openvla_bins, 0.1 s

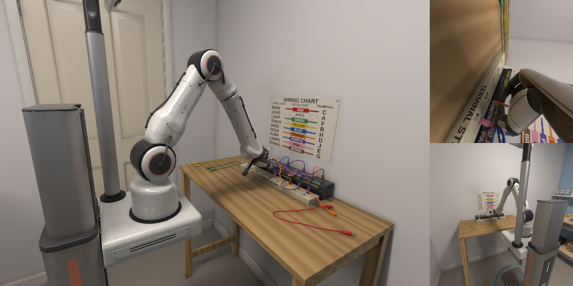R 306 135 1157, 78 47 41, -34 -24 91, 0, tips 25 52 155, 26 79 157, 9 63 91, -14 61 81, -31 59 73. Base. Camera 472, 1 -97 -24

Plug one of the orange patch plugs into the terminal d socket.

128 130 128 128 128 128 0 128 128 128 128 128 128 128 128 128 128 128 128 128 128 128 128 128 128
